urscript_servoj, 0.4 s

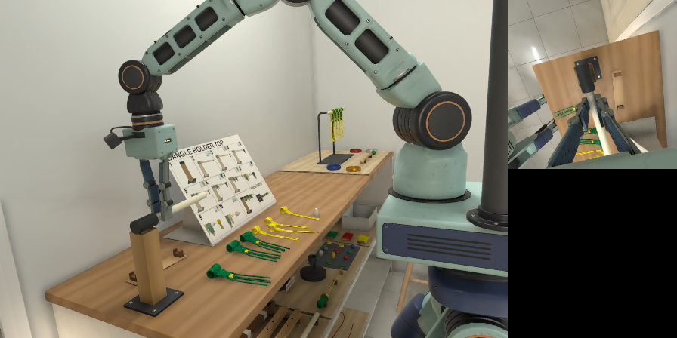R joints -33 37 -12 84 7 60 109, 537 225 187, 0 -2 -100, 100 1 0, 15. Torso joints 369. Base. Camera -19 772 423, 49 -85 -21, -87 -48 -8
servoj([-0.5696, 0.6385, -0.2076, 1.4737, 0.1217, 1.0550, 1.9054])
rq_move(227)
set_torso([0.369])
set_base([0.000, 0.000, 0.0000])

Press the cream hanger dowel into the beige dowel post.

servoj([-0.5770, 0.6434, -0.1971, 1.4625, 0.1375, 1.0493, 1.9121])
rq_move(255)
set_base([0.000, 0.000, -0.0005])
